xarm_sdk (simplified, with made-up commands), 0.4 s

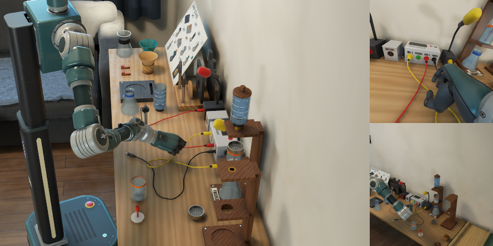R 397 -272 804, 42 24 -87, 76 -62 20, 13, tips 17 27 106, 17 67 108, 6 43 74, -10 41 66, -22 39 60. Base. Camera -358 -1776 2175, 38 71 -59, 90 -44 4
arm.set_servo_cartesian([397.0, -271.6, 804.0, 167.4, -26.4, 56.7])
arm.set_gripper_position(116)
arm.move_thumb(17.3, 27.2, 106.2)
arm.move_index(17.3, 67.1, 108.0)
arm.move_middle(6.0, 43.4, 74.2)
arm.move_ring(-10.1, 40.7, 66.4)
arm.move_little(-21.6, 38.6, 59.7)
base.move(0.0, 0.0, 0.0)

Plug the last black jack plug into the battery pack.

arm.set_servo_cartesian([361.8, -261.0, 801.6, 170.1, -27.2, 73.7])
arm.set_gripper_position(117)
arm.move_thumb(17.3, 26.5, 106.5)
arm.move_index(17.0, 67.6, 107.9)
arm.move_middle(5.7, 43.8, 74.1)
arm.move_ring(-10.1, 40.7, 66.1)
arm.move_little(-21.2, 38.7, 59.1)
base.move(0.2, 0.0, 0.0)
